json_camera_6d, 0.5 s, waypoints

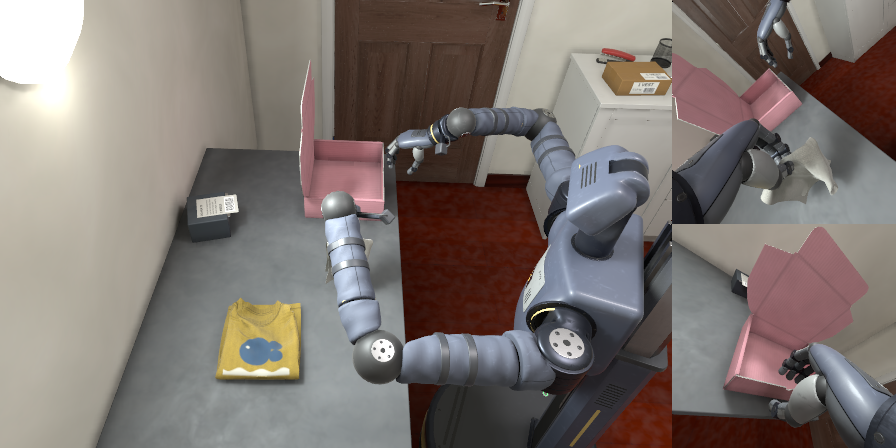R 184 -161 1466, -17 65 74, -91 -39 14, 39, tips 15 20 124, 21 74 125, 4 74 125, -13 75 122, -28 76 109. L 35 37 1277, -1 71 70, -15 69 -71, 0, tips 17 -42 123, 22 -56 126, 4 -53 125, -13 -49 122, -28 -50 110. Base. Camera 1879, 1 -71 -70
{"right": {"position": [0.184, -0.161, 1.466], "rotation": [-0.378, 0.647, -0.662, -0.910, -0.390, 0.138], "gripper": 0.039, "thumb": [0.015, 0.020, 0.124], "index": [0.021, 0.074, 0.125], "middle": [0.004, 0.074, 0.125], "ring": [-0.013, 0.075, 0.122], "little": [-0.028, 0.076, 0.109]}, "left": {"position": [0.035, 0.037, 1.277], "rotation": [0.988, 0.114, -0.103, -0.153, 0.692, -0.706], "gripper": 0.000, "thumb": [0.017, -0.042, 0.123], "index": [0.022, -0.056, 0.126], "middle": [0.004, -0.053, 0.125], "ring": [-0.013, -0.049, 0.122], "little": [-0.028, -0.050, 0.110]}, "base": [0.000, 0.000, 0.000]}

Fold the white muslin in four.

{"right": {"position": [0.184, -0.161, 1.465], "rotation": [-0.378, 0.647, -0.662, -0.910, -0.390, 0.138], "gripper": 0.039, "thumb": [0.015, 0.020, 0.124], "index": [0.021, 0.073, 0.125], "middle": [0.004, 0.073, 0.125], "ring": [-0.013, 0.075, 0.122], "little": [-0.028, 0.076, 0.109]}, "left": {"position": [0.028, 0.064, 1.253], "rotation": [0.995, 0.078, -0.064, -0.099, 0.624, -0.775], "gripper": 0.000, "thumb": [0.017, -0.056, 0.117], "index": [0.020, -0.043, 0.121], "middle": [0.004, -0.050, 0.123], "ring": [-0.013, -0.050, 0.122], "little": [-0.028, -0.051, 0.110]}, "base": [0.000, 0.000, 0.000]}
